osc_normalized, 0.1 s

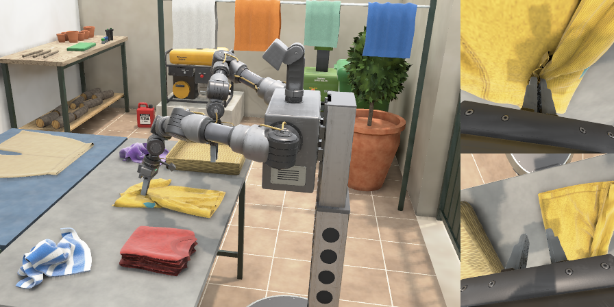R 373 -181 142, 0 9 -100, 0 100 9, 30. L 631 -27 33, 25 11 -96, -2 99 10, 3. Base. Camera -21 1690 923, 16 -92 -37, -98 -18 1

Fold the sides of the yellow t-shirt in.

[0.000, 0.000, 0.000, 0.000, 0.000, 0.000, 0.45, -0.004, 0.007, 0.010, 0.000, 0.013, 0.000, 0.99, 0.000, 0.000, 0.000]
